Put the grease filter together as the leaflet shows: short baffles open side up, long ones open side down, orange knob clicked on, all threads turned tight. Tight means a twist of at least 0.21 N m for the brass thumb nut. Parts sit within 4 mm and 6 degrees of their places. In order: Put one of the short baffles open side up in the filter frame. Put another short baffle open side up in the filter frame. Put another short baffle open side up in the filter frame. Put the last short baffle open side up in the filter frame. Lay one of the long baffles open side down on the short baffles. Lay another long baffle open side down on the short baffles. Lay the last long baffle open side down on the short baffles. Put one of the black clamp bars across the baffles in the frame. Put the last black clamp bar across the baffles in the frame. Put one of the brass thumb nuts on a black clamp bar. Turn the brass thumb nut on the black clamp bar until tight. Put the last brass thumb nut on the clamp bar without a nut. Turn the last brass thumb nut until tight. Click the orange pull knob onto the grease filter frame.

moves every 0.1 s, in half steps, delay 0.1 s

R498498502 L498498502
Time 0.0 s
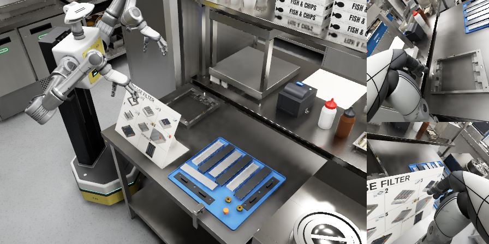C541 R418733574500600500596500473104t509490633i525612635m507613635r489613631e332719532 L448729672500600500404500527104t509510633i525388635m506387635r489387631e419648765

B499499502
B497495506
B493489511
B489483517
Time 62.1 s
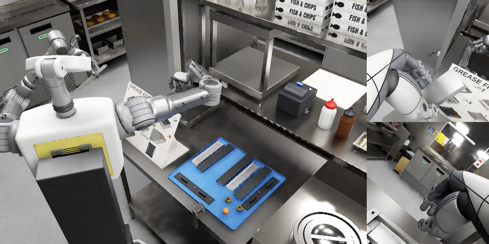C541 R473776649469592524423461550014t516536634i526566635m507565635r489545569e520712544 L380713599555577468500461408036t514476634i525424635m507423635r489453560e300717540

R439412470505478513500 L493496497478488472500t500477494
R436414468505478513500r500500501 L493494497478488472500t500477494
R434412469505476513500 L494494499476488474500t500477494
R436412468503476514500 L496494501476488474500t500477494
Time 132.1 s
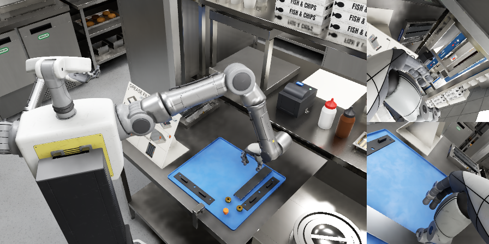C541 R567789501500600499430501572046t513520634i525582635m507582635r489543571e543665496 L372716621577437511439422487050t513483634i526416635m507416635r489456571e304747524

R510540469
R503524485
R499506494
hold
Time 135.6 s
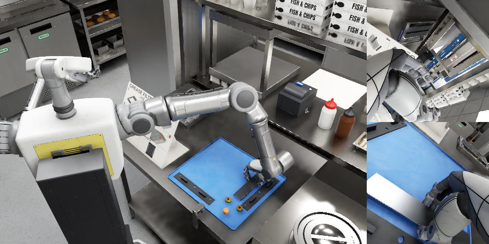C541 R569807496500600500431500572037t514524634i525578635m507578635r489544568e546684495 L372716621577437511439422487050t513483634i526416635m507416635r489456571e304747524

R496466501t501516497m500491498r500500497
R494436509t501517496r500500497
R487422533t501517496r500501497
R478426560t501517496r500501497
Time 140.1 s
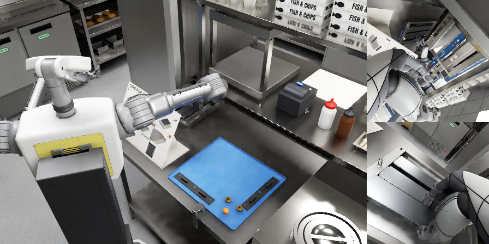C541 R506800633499600498430501572037t514524634i526577635m508577635r489547560e522706544 L372716621577437511439422487050t513483634i526416635m507416635r489456571e303747524

R499514496t500517496
R499510496t500517496
R497504496t500517496
Rt500517496m499492497
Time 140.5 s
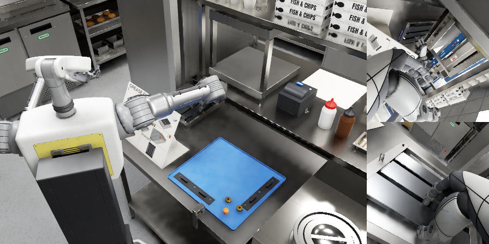C541 R506803633499600499430500572037t514524634i526577635m508577635r489547560e521709544 L372716621577437511439422487050t513483634i526416635m507416635r489456571e303747524

R497502496500500498500t500517496
Rt500517497
Rt500517496
Rt498490500i500500501m500500501
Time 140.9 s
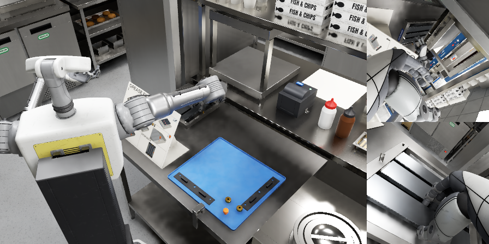C541 R506804633500600499430500572037t514523634i526576635m507577634r489547560e521709544 L372716621577437511439422487050t513483634i526416635m507416635r489456571e304747524

Rt498488499i500501500m500501500
Rt498487499i500500499
Rt499494499i500500499m500501500
Rt500502500
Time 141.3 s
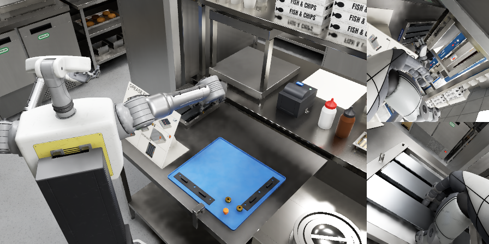C541 R506804634500600499430500572048t512513633i526577635m507576634r489547560e521709544 L372716621577437511439422487050t513483634i526416635m507416635r489456571e304747524

Rt501506501
hold
hold
hold
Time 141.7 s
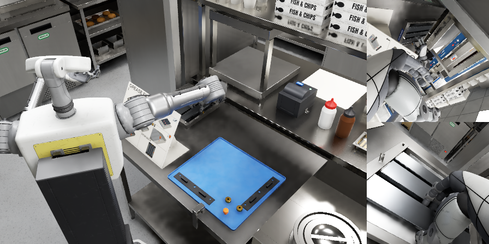C541 R506804634500600499430500572045t513516634i526577635m507576634r489547560e521709544 L372716621577437511439422487050t513483634i526416635m507416635r489456571e304747524

hold
R502470491t500503500i500505501m499507502r500497511
R506440482m499508502
R524428460500502500500r500497508
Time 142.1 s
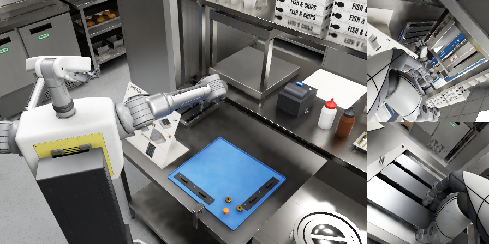C541 R506800633500600499430501572046t513518634i526580635m507581635r489544566e522707543 L372717621577437511439422487050t513483634i526416635m507416635r489456571e303747524

R542436438m500501500r500500503
R557454423m500499500r500500501e541446444
R564476415
R565490413
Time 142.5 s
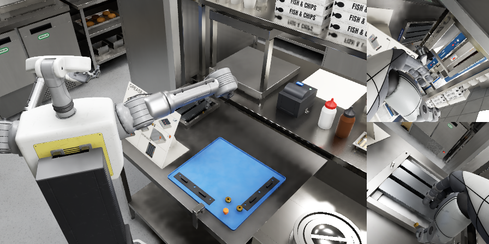C541 R516789619500600499431501572047t513519634i526582636m506583636r489544571e532693532 L372716620577437511439422487050t513483634i526416635m507416635r489456571e303747524

R563496411
R559496410
R554496405
R548496400500502500500
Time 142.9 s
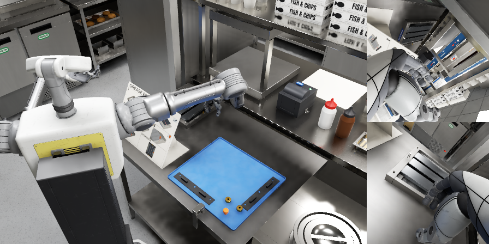C541 R530788601500600499431501572047t513519634i526582636m506583636r489544572e539685519 L372716621577437511439422487050t513483634i526416635m507416635r489456571e304747524

R544496399
R538498398
R535498396
R533498397
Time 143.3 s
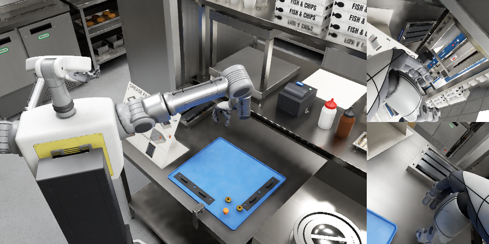C541 R539788579500600499432500573047t513519634i526582636m506583636r489544572e543675507 L372716621577437511439422487050t513483634i526416635m507416635r489456571e304747524

R529498396
R527498394
R526498392
R524498393
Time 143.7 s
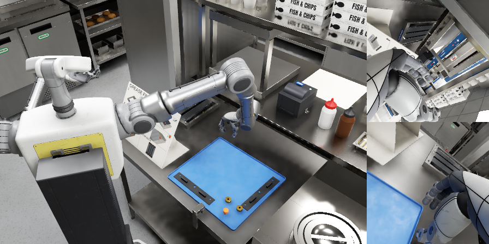C541 R546787556500600500432500573047t513519634i526582636m506583636r489544572e542665501 L372716621577437511439422487050t513483634i526416635m507416635r489456571e304747524

R522498393
R522498393
R522498393
R522498393
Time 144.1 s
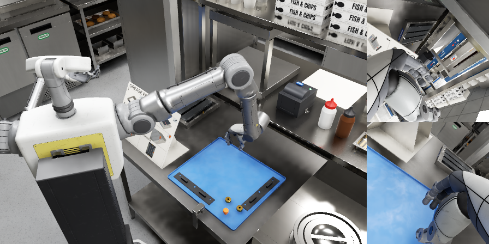C541 R552787533500600500432500573047t513519634i526582636m506583636r489544572e540659499 L372716621577437511439422487050t513483634i526416635m507416635r489456571e304747524

R522498393
R522498393
R520498392
R520498393
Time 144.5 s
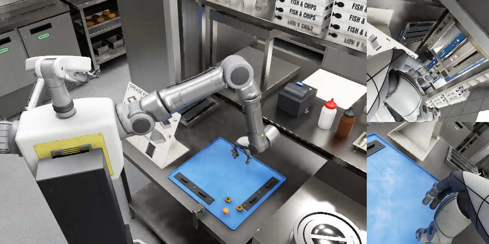C541 R557787510500600500432500573047t513519634i526582636m506583636r489544572e540658497 L372716621577437511439422487050t513483634i526416635m507416635r489456571e304747524

R522500393
R522502393500502500500
R523504395
R521512406
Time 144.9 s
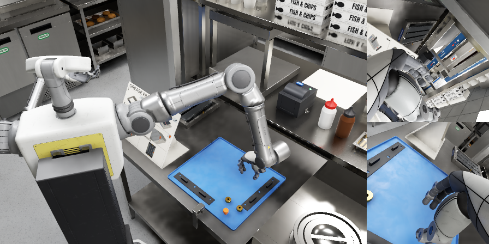C541 R562787487500600500432500574047t513519634i526582636m506583636r489544572e543664496 L372716621577437511439422487050t513483634i526416635m507416635r489456571e304747524

R518524421
R511534447e512556491
R506536468
R503522487
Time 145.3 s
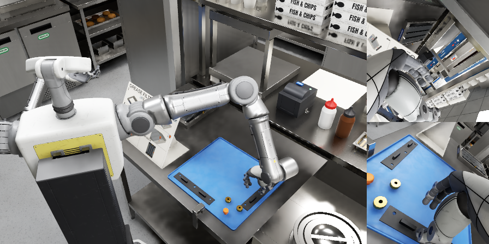C541 R566793473499600500432499573047t513519634i526582636m506583636r489544572e546675492 L372716621577437511439422487050t513483634i526416635m507416635r489456571e304747524

hold
hold
hold
R498502498t501503500i500496500m500496500
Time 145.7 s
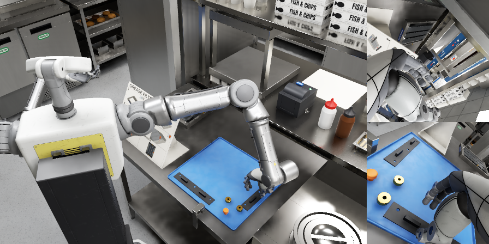C541 R566795472500600500432500574047t513519634i526582636m506583636r489544572e546678492 L372716621577437511439422487050t513483634i526416635m507416635r489456571e304747524

R498504498t501507500i500492500m500492500
R500504498500502500500t502510500i500489500m500490500
R500504498t502510500i500494499m500494499
R498504498t501503500i500495500m500494500
